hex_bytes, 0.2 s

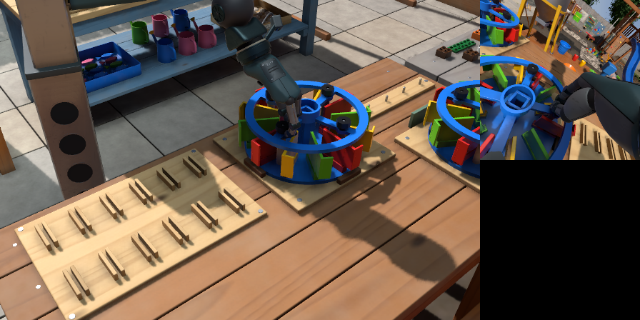R 91 573 808, 14 99 8, 54 -1 -84, 0, tips 22 44 121, 21 50 123, 3 68 127. Base. Camera 680, 0 64 77, 100 0 0

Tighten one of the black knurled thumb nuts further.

85580C8077E67EF7BCFFF8008008008008008008008008007FB8007F8
